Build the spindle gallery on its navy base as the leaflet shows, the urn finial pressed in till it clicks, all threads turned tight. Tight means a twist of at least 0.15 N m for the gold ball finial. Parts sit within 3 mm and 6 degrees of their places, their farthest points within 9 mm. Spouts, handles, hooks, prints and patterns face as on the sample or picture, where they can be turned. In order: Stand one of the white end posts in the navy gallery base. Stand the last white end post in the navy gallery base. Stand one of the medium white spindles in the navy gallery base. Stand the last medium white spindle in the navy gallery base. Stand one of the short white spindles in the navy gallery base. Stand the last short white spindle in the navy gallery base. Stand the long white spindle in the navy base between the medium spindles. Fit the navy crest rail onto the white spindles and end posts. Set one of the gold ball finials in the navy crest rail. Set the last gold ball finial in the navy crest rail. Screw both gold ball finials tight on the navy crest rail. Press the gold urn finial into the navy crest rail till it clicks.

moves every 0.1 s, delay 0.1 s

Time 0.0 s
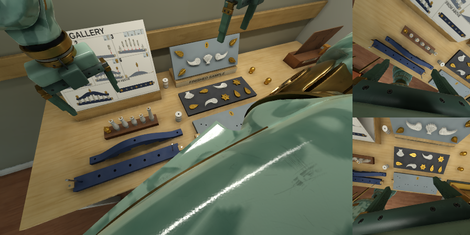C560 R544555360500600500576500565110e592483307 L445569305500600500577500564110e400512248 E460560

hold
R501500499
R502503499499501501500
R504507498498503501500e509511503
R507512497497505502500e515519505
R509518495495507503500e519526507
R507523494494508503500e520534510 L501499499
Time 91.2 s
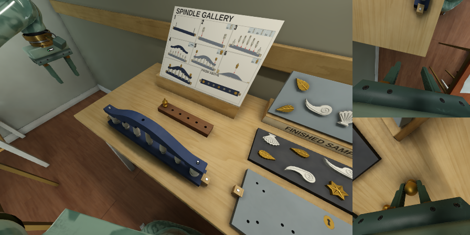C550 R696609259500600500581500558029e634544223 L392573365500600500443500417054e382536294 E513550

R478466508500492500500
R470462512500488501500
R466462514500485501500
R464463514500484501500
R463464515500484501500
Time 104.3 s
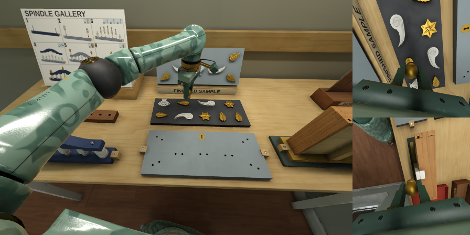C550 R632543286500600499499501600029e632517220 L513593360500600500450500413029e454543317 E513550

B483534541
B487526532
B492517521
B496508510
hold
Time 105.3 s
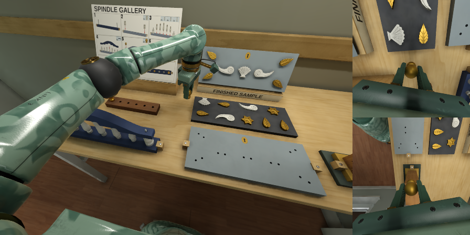C550 R632543286500600500499500600029e632518220 L513592360500600501450500413029e454543317 E513550

R491502500500496500500 L491498497500496500500
R480503502500491500500 L481496495500492500500
R469505503500486500500 L469495494500488500500
R463507504500483500500 L462494492499485500500
R461508504500481500500 L458493490499483500500
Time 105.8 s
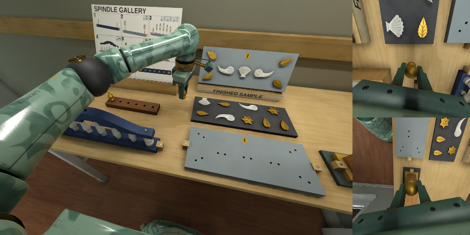C550 R624545287500600500487500599029e632518221 L505591359500600501460501408029e445542319 E513550

R460507504500481501500 L456493489499482500500
R460507504500481501500 L456493489499482500500
R460508504500481501500 L456493490499482500500
R461508504500482501500 L456493490499482500500
R461508505500482500500 L456493490499482500500
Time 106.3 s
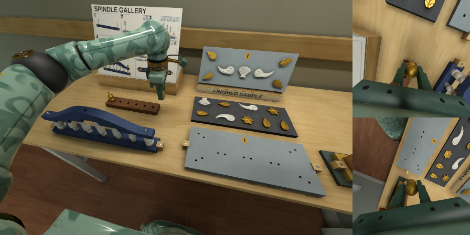C550 R603550290500600499453501588029e631517227 L482588354500600501492501400029e420539317 E513550

R460508505500481500500e493495521 L456492490499482501500
R460508504501481501500e492494520 L456493490499482501500
R461508504501481501500e491496522 L456492490500482500500
R461508504500481500500 L456492490500482500500
R461508504500482500500 L456493490499482500500
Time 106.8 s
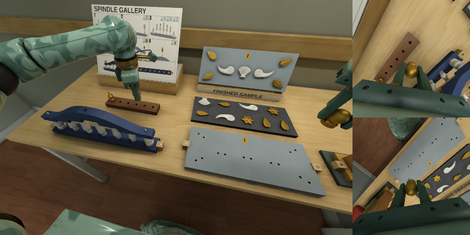C550 R581555293500600500425500566029e627515239 L458584349500600501526501403029e398535308 E513550

R461508505500482501500 L457493491499482500500
R461508505500481501500 L457493490499482500500
R461508505500481500500 L457493490500482501500
R460508504500482500500 L457493490500482501500
R461508504501482501500 L457492491500482500500
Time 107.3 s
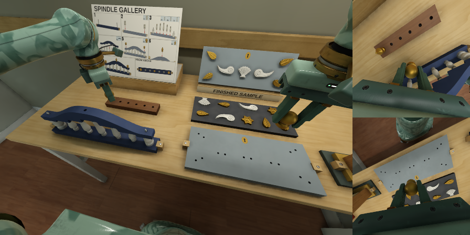C550 R560559296501600499407501536029e618515255 L435580344500600500557500418029e382533294 E513550

R461508504501481501500 L457492491499482500500
R461508505500481500500 L457493491499482500500
R461508505500482500500 L457494491500482501500
R461508505500482501500 L457494490500482501500
R461508504500481501500 L457494490500482500500
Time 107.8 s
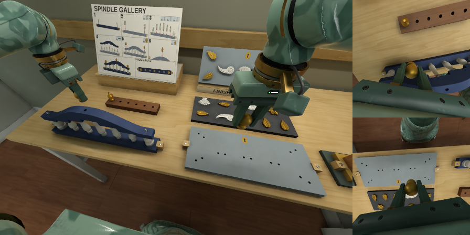C550 R538564299501600500400501501029e605517271 L411576340500600500581500442029e371534280 E513550

R461508504501481500500 L457496491500483500500
R461508504501482500500 L458498491500483500500
R461508505500482501500 L462501491500484501500
R461508505500481501500 L472505493500488501500
R461508505501481500500 L483507496500492500500
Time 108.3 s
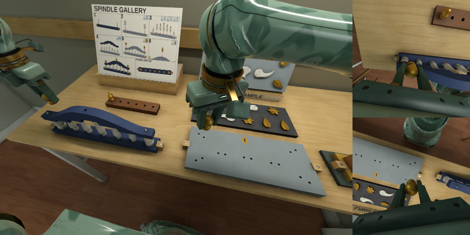C550 R517569302500600499406500466029e586522284 L388575335500600500596500471029e365536267 E513550

R461508505501481500500 L492505498500495500500
R461508505501482500500
R462508505500482501500
R462508505500481501500
R461508505501481500500
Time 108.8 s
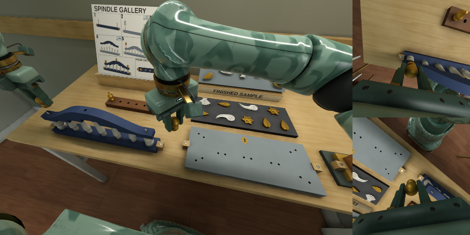C550 R495573304500600500424500436029e565529291 L383577334500600500598500479029e364536265 E513550

R462508505501482500500
R470506504501486501500
R479504503501490501500
R490502502
R497500501500498500500
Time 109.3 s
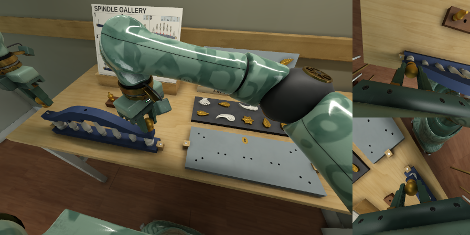C550 R477577307500600500446500416029e547536291 L383577334500600500598500479029e364536265 E513550

hold
hold
R496503503
R492506506
R494509504
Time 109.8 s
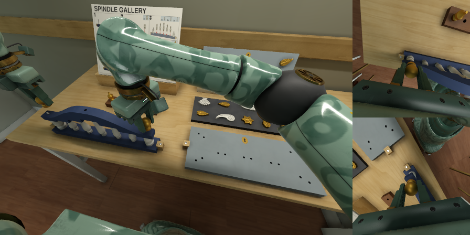C550 R476578308500600500447500415029e545536291 L383577334500600500598500479029e364536265 E513550

R498510501 L500500498
R500510500 L499502492
R500509499500502500500 L497505487
R500505499501511500500 L497508489
R501502500500523500500 L499511495
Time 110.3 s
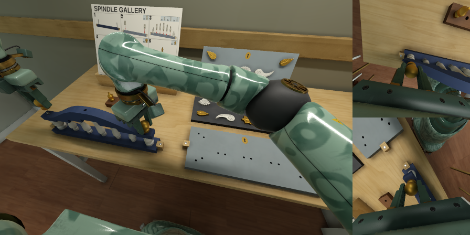C550 R474583309500600500446500416029e543540290 L383579331500600500598500479029e363537262 E513550

R501502500500537500500e502491500 L500512498
R501502500501549500500 L500510499500502500500
R501502500501554500500 L500505500500511500500
R501502500500554500500 L500504500500522500500
R501502500500554500500 L500504500500535500500
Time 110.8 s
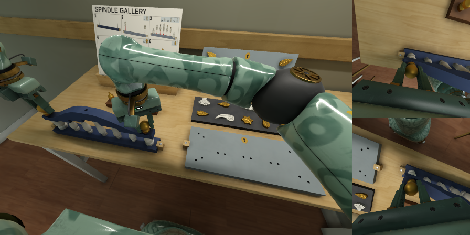C550 R474584309500600501404500472029e544534291 L382583330500600500596500472029e363537261 E513550

R501502500500554500500 L500504500500545500500
R502502500500554500500 L500504501500550500500
R502502500500555501500 L499504501500551500500
R502502500501555500500 L499504501500551500500
R502502500501554500500 L499504501500551500500
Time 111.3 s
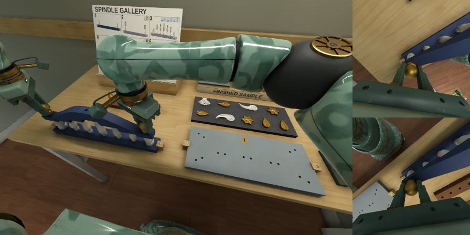C550 R474584309500600500425500566029e543524290 L383583330501600500546500411029e363537261 E513550

R503502500500554500500 L499504501500551500500
R503502500500555500500 L499504501500551500500e500503501
R503502500501555500500e498491496 L499504502500551500500e500503501
R503502500501554499500e500498498 L499504502501552500500e500502500
R503502500500554499500e500500499 L500504502501552500500e500501500
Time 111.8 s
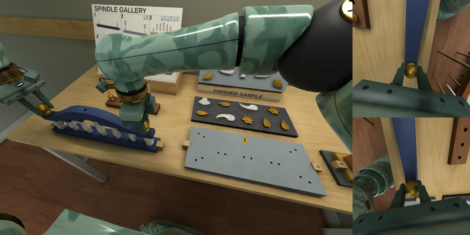C550 R473583309499600500517500599029e542515287 L383583330501600499455500411029e363537261 E513550

R503502500500554499500e501500500 L500504502501551500500e500501500
R503502499500554500500e501500500 L500504502501551500500e500501500
R503502499500554500500e501498500 L500504502501551499500e500501500
R503502499500554499500e499500500 L500504502500551499500
R503502499500554499500e501501500 L501504502500551499500
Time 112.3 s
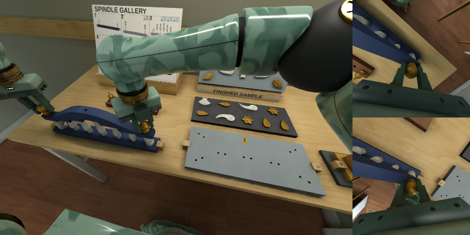C550 R474583309499600500592501539029e542515287 L382583330500600500401500486029e363538260 E513550

R502502499500554500500e501500500 L501504502500551499500
R502502499500553500500e501500500 L501504502500550499500
R502502499500543500500e502500500 L501504502500541499500
R502502499500531500500 L502504502500529499500
R502500499500517500500 L502502502500516499500
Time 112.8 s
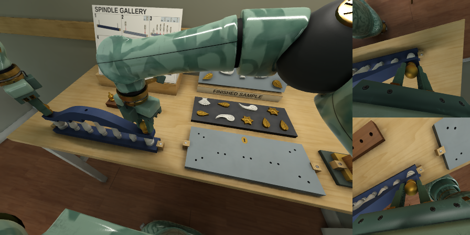C550 R474584310500600500586500448029e542515287 L382583330500600500427500568029e363538261 E513550

R502498499500506500500 L502500502
R502497499 L502499502
R502496499 L502498502500500500500
hold
hold
L502497502
L502496502
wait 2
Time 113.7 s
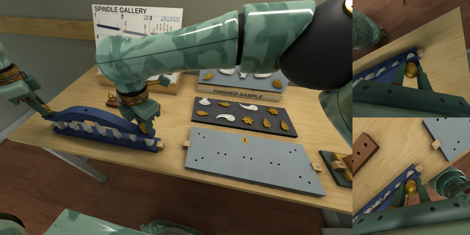C550 R474584309500600500577500436029e542513286 L382583329500600500437500577029e363538260 E513550

R501499499 L501499499500500500500
hold
hold
hold
R501499499 L501499499
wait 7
R501498499500490500513 L501497500500489500513
R501497499500479500500 L501496502500476500500
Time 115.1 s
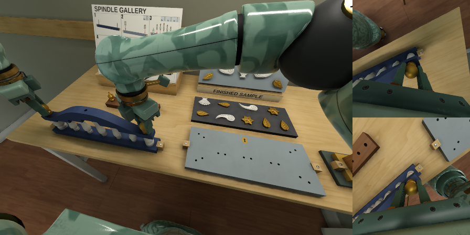C550 R474584309500600500578500437029e541513286 L382583329500600500435500576029e363538260 E513550

R501497499499468500500 L501496502500463500500
R501499500499458500500 L500499500500453500500
R500500500500454500500 L500500499500448500500
R500500499500454499500 L500500499500447500500
R500500499500454499500 L500500500500447500500
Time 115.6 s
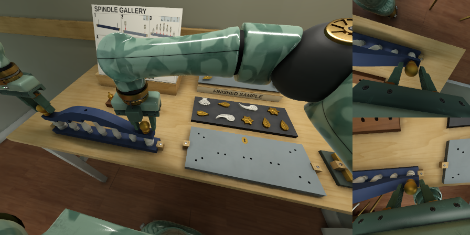C550 R474583309500600500600500503042e544520288 L382582330500600500400500506042e363538260 E513550

R499501499500454500500 L500500500500447501500
R500501500500454500500 L500500499500447501500
R500500500500453499500 L500500499500447500500
R500500499500453499500 L500500499500447500500
R499500499499454500500 L500500499500447500500
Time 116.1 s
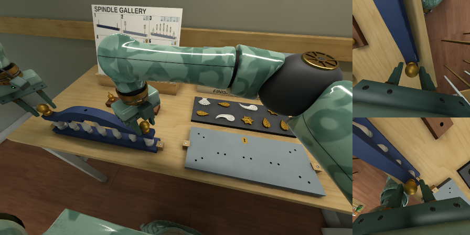C550 R474583309500600500561500579042e544529290 L382583330500600500441500419042e363537260 E513550

R500500500499454500500e498520501 L501500499500447500500
R500500499500454499500 L501499500500447500500
R500500499500454499500 L500500500499447500500
R500500499500453500500 L500500499499447500500
R500500500500453500500e500509499 L500500499500447500500e500503500
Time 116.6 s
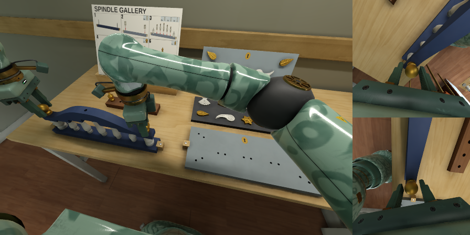C550 R474583309500600500479500598042e543539290 L382583330500600500536500407042e363537260 E513550

R500500500500454500500e495519498 L500500499500447500500
R499500499500454499500e495518497 L500499500500448500500
R500501499500454499500e497508499 L500500499499448500500
R500500500500454500500e500501500 L500500499500447501500
R500500500500454500500e501499500 L500500499500447501500
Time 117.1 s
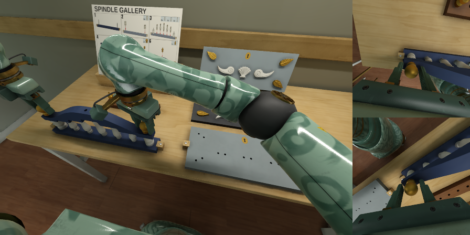C550 R474584309500600500411500546042e542546290 L382583330500600500598500479042e363537260 E513550

R500500500500454500500e500500500 L500499500500447500500
R500500499500453499500e500503499 L500499500500447500500
R500500499500453499500e500500500 L501500499500447500500
R500500499500454500500e500500500 L501500499500447500500
R501500500499454500500e500501500 L500500499500447500500
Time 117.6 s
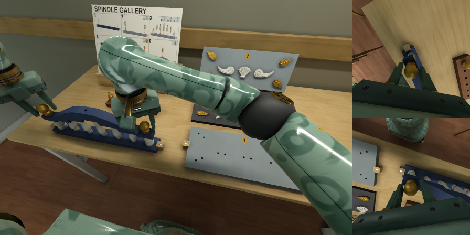C550 R474584309500600500408500461042e541546290 L382584330500600500570500571042e363537260 E513550

R501500500499455500500e502500500 L500500500500449500500
R500500499500463500500 L500500500500458500500
R500499499500476500483e500499500 L500499499500472500484
R500499499500497500500 L500499499500495500500
R500500500500517500500 L500499499500517500500
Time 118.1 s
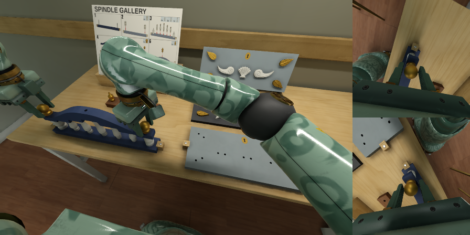C550 R474584309500600500449500414030e542547290 L382584330500600500506500600031e363537260 E513550

R500500499500534500500 L501500500500536500500
R500500499501546500500 L501500500501548500500
R500500499501550500500 L501500500500553500495
R500500499500551500500 L500500500500553500500
R500500499500551500500 L500500500500553499500
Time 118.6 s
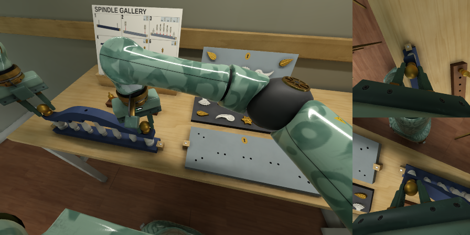C550 R474584309500600500404500471029e543539291 L382584330500600500574500567030e363537260 E513550

R500500499500550500500 L500500499500553499500
R500500499501550500500 L500500500500553499500
R500500500501550500500 L500500500500553499500
R501500500500550500500 L500500500500553499500e500503500
R501500500500551500500 L500500500500553499500
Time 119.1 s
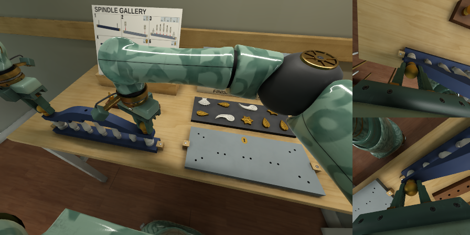C550 R474584309500600500421500561029e544529290 L382584330500600500597500475030e363537260 E513550

R501500500501551500500 L500500499500553499500
R501500500501550500500 L500500499501553500500
R501500500501550500500 L500500500500553500500
R501500500501550500500 L500500500500553500500
R501500500501550500500e496488496 L500500500500553500500
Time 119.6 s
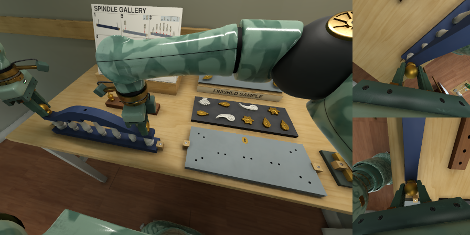C550 R474584309500600500504500600029e543518288 L382583330500600500531500405030e363537260 E513550

R501500500501551500500e499495497 L500500500500553500500e500503500
R501500500501550500500e499495498 L500500500500553500500
R501500500501550500500e500498499 L500500500500553500500
R501500500501550500500e499500500 L500500500501553499500
R501500500500550500500e499500500 L500500500500553499500
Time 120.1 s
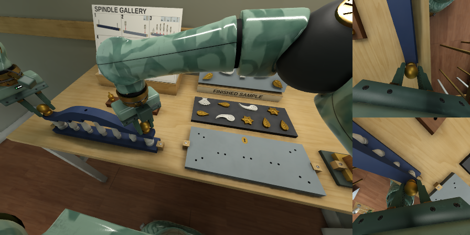C550 R474584309500600500584500555029e542515287 L383584330500600500437500422030e363537260 E513550

R501500500501550500500e500500500 L500500500500553500500
R501500500501550500500e501500500 L500500500501553500500
R501500500501550500500e502501500 L500500500501553499500
R501500500501551500500e500498499 L500500500500553499500
R501500500500551500500 L500500500500553499500
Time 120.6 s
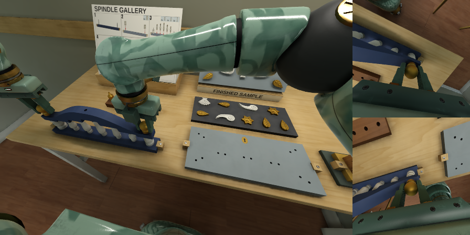C550 R474584309500600500593500464029e541515287 L382584330500600500401500511030e363537260 E513550

R501500501500548500500 L501500500500551499500
R502500501501539500500 L501500500500542499500
R502500501501529500500 L501500500500530499500
R502500501501516500500 L501500500500516500500
hold
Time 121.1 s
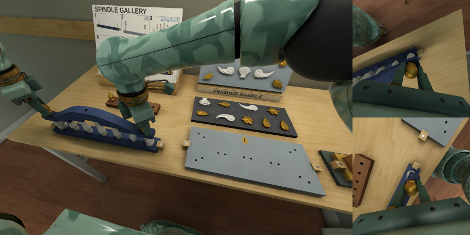C550 R474584309500600499545500411029e539509284 L382584330500600500435500576030e363537260 E513550

hold
R501500500500500500500
hold
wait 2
R501500500500500500500
hold
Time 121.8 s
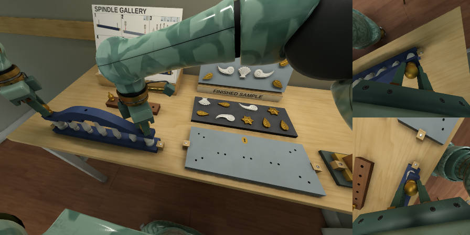C550 R474584309500600499543500410029e539509284 L382584330500600500436500577030e363537260 E513550

hold
hold
R501500500500497500513 L501500500500499499512
R501500500501487500500 L501500500500489500500
R502500500501477500500 L501500500500477500500
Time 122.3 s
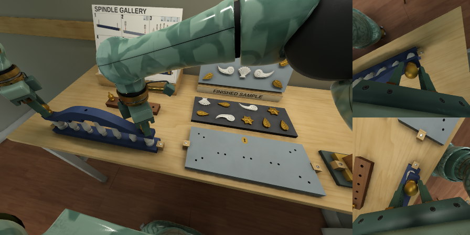C550 R474584309500600500546500411042e539509284 L382584330500600500434500575042e363537260 E513550

R501500500500465500500 L500499500500463500500
R500500499499455499500 L499499500500452500500
R499499499500451499500 L500500500500448500500
R500499500500451500500 L500500499499447500500
R500500500499451500500 L500499499499447500500
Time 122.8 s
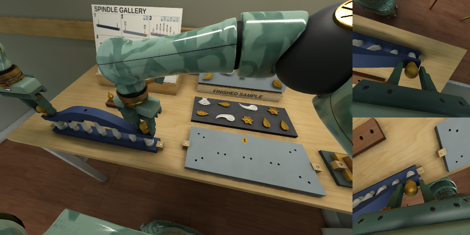C550 R474584309500600500594500467042e542516287 L383584330500600500400500506042e363537260 E513550

R500500499499450499500 L501499500500447501500
R500500499500450499500 L500500500500447501500
R500500499500451500500 L500500499500447500500
R500500500500451500500 L500499499500447500500
R500500500500451500500 L500499499500447500500
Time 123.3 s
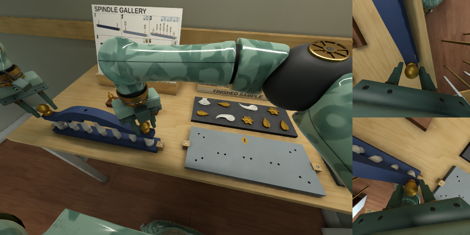C550 R474584309500600500583500556042e544526290 L382584330500600500441500419042e363536260 E513550

R500500499500451499500 L500499500500447500500
R500500499500450499500 L500499500500447500500
R500500499499450499500e499511500 L500500499500447500500e500503501
R500500499499451500500e498520500 L500500499500447500500
R499499499500451500500 L501499500500447500500
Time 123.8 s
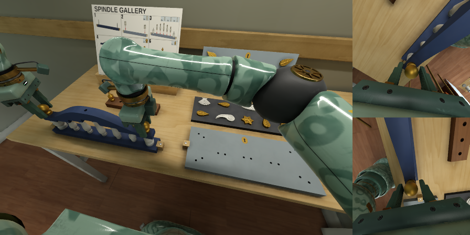C550 R474584309500600500504500600042e544534290 L382584330501600501536500407042e363536259 E513550

R500500500500451500500 L501500499499446500500
R500500500500451499500 L500499499499447500500
R500500499500450499500e495518498 L500499500500447500500
R500499499500450500500e497515498 L500500500500447500500
R500499500500451500500e498506499 L500499499500447500500
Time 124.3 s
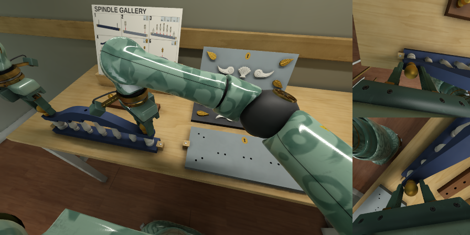C550 R474585309500600500422500562042e542545290 L383584330500600500598500481042e363536260 E513550

R500499500500451499500e499502499 L500499499500447500500
R500500499500451499500e500499500 L500500499499447500500
R500500499500451500500e501498501 L500500500499447500500
R500499500500450500500e501499500 L501499500500446501500
R500499500500450500500e500500500 L501499499500446501500
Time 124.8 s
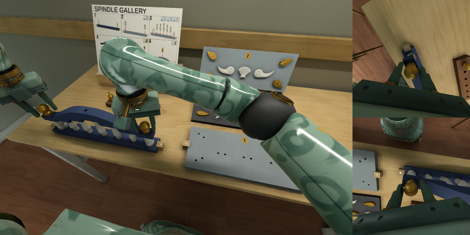C550 R474585309500600500403500475042e542546290 L382584330500600500569500572042e363536260 E513550

R500500499499452500500e500501500 L500499499500449500500
R501500499499461499500 L500500500500458500500
R500499500500474500483 L500499500500472500483
R500499500500496500500 L500499499501495500500
R500500499500517500500 L500499499501517500500
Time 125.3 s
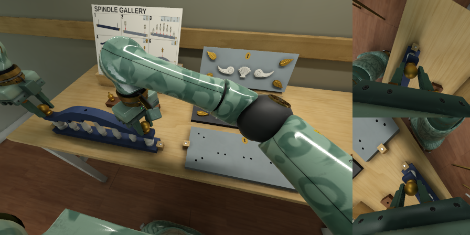C550 R474584309500600500441500419030e541548289 L382584330500600500503500600030e363536260 E513550

R500500499500534500500 L500499500500536500500
R501500499501545500495 L500499500500548500500
R501500499501551500500 L500499500500553500494
R501500499500551500500 L500500500500554500500
R501500499500551500500 L500500500500554499500
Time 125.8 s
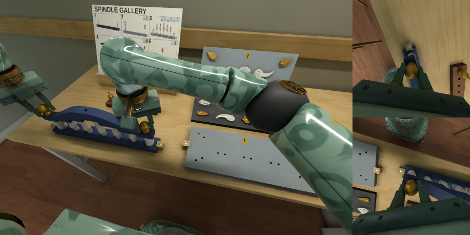C550 R474584309500600500402500480030e543541290 L382584330500600500572500570030e363536260 E513550

R500500499500551500500 L500500500500553499500
R500501499501551500500 L500500500501553500500
R500501499501550500500 L501500500501553499500
R500501499500550501500e501490499 L501500500500553499500e500504501
R500501499500550501500e500483498 L501500500500553499500
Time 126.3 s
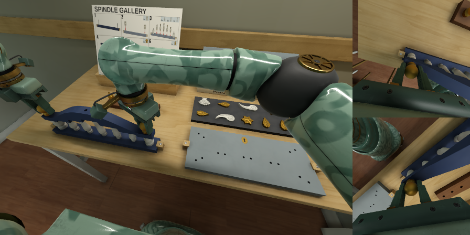C550 R474584309500600500427500568030e544530290 L382584330500600500597500477030e363536260 E513550

R501501500500550500500 L501500500500553499500
R501501500501551500500 L501500500500553500500
R501501500501551500500 L501500500500553500500
R501500500501550500500 L501500500500553500500
R501500500501550500500 L501500500500553500500
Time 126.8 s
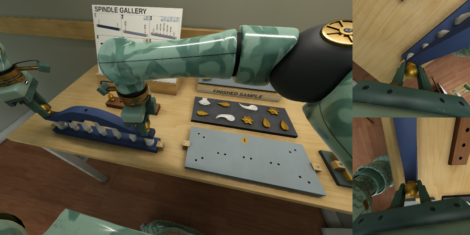C550 R474584309500600500514500599030e543520289 L382584330500600500533500406030e363537260 E513550

R501500500501550500500e496488496 L500500500500553500500
R501500500501550500500e499497499 L500500500500553500500
R501500501501550500500e499500500 L501500500500553500500
R501500501501550500500e499500500 L501500500500553500500
R501501501501551500500e499500500 L501500500500553500500
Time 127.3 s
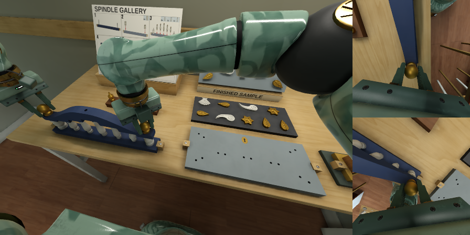C550 R474585309500600500588500547030e542516287 L382584330500600500439500421030e363537260 E513550

R501501501501551500500e499500500 L501500500500553500500
R501501501501550500500e499500500 L501500500500553500500
R501501501501550500500e499500500 L501500500500553500500
R502501501501550500500 L501500500500553500500
R502501501501550500500 L501500500500553500500
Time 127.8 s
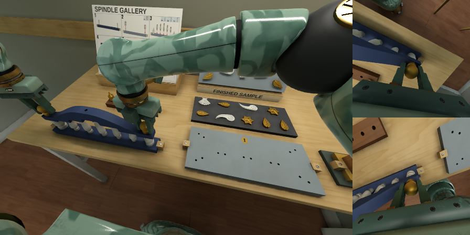C550 R474585309500600500589500455030e542515287 L382584330500600500400500509030e363537260 E513550

R502501501501549500500 L501500500500551500500
R502500501501540500500 L501500500500542500500
R502500501501529500500 L501500500500530500500
R502500501501515500500 L500500500500516500500
hold
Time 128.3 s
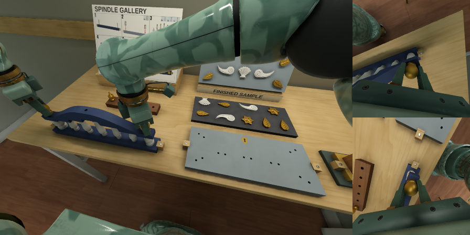C550 R474585309500600500537500407030e538508283 L383584330500600500433500575030e363537260 E513550

hold
R501500500500500500500
hold
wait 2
R500500500500500500500
hold
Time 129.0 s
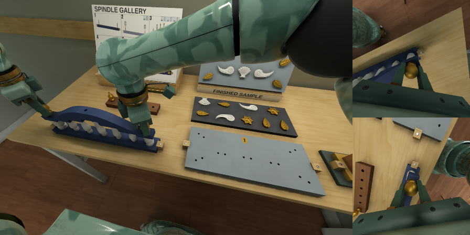C550 R473585309500600500535500406030e538507283 L382584330500600500435500576030e363537260 E513550

hold
hold
R501500500500497500512 L501500500500499500512
R501500500500488500500 L501500500500489500500
R502500500500477500500 L500500500500477500500
R501500500500465499500 L500499500500463500500
